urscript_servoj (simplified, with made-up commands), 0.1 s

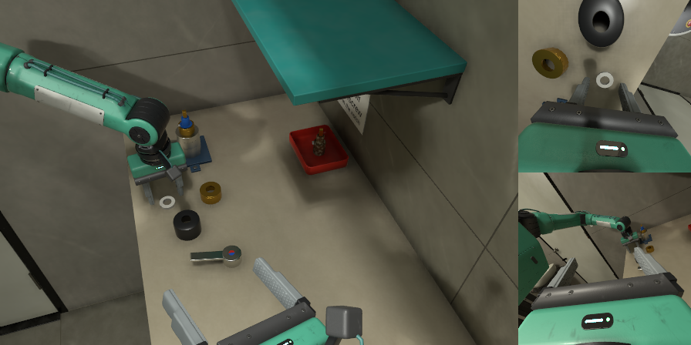R joints 13 33 -19 124 -71 63 -35, 427 -66 331, -5 100 -7, 94 2 -33, 110. L joints 51 61 -81 102 66 -70 124, 504 366 34, 0 1 -100, -99 17 0, 56. Torso joints 796. Base. Camera 330 -306 773, 37 59 -72, 84 -55 -1
right: servoj([0.2228, 0.5803, -0.3290, 2.1639, -1.2370, 1.0909, -0.6142])
right: rq_move(0)
left: servoj([0.8980, 1.0606, -1.4055, 1.7777, 1.1459, -1.2286, 2.1687])
left: rq_move(126)
set_torso([0.796])
set_base([0.000, 0.000, 0.0000])

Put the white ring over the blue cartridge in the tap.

left: servoj([0.8897, 1.0547, -1.4075, 1.7680, 1.1394, -1.2192, 2.1680])
